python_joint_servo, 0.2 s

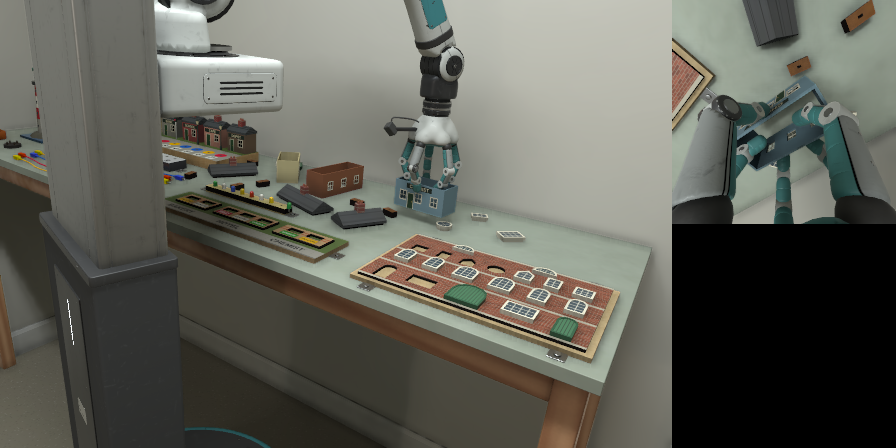R joints 10 45 106 0 29 -18, 565 -85 934, 0 0 -100, 99 16 0, 59, tips 0 -40 147, 28 -9 144, 22 29 146, -22 29 146, -29 -9 145. Torso joints 829. Base. Camera -316 -819 1244, 61 71 -35, 77 -63 6
arm.servo_j([0.168, 0.783, 1.842, -0.005, 0.512, -0.323])
arm.gripper.move(0.059)
arm.move_thumb(0.000, -0.040, 0.147)
arm.move_index(0.028, -0.009, 0.144)
arm.move_middle(0.022, 0.029, 0.146)
arm.move_ring(-0.022, 0.029, 0.146)
arm.move_little(-0.029, -0.009, 0.145)
torso.move(0.829)
base.move(0.000, 0.000, 0.000)

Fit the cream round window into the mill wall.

arm.servo_j([0.084, 0.788, 1.846, 0.002, 0.504, -0.246])
arm.gripper.move(0.044)
arm.move_thumb(0.000, -0.032, 0.144)
arm.move_middle(0.021, 0.023, 0.145)
arm.move_ring(-0.022, 0.023, 0.145)
